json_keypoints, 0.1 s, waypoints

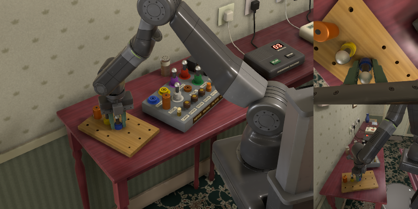R 407 382 831, 0 0 -100, -4 -100 0, 28. Camera -954 607 2025, 75 -20 -63, -28 -96 -3
{"arm": {"points": [407.3, 382.3, 951.3, 408.2, 406.3, 831.3, 406.3, 357.9, 831.4]}}

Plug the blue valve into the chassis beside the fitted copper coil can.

{"arm": {"points": [407.2, 382.8, 951.4, 408.1, 401.3, 831.4, 406.3, 364.1, 831.4]}}
